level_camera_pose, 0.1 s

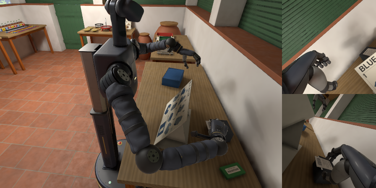R 391 637 573, 23 82 52, 39 -57 72, 37, tips 15 21 124, 23 73 126, 6 73 125, -10 40 66, -21 39 60. L 362 445 985, 39 90 -20, -80 44 41, 56, tips 15 -11 124, 21 -82 125, 4 -82 125, -12 -83 122, -27 -85 109. Base. Camera 780, 0 57 82, 100 0 0
R598659393523582552539443572037t500500500i500500500m500500500r500500500l500500500 L590611496539590480420544541056t500500500i500500500m500500500r500500500l500500500 B500500500

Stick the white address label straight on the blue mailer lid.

R600662399522581555532441574037m500501500 Lm500500501r500499500
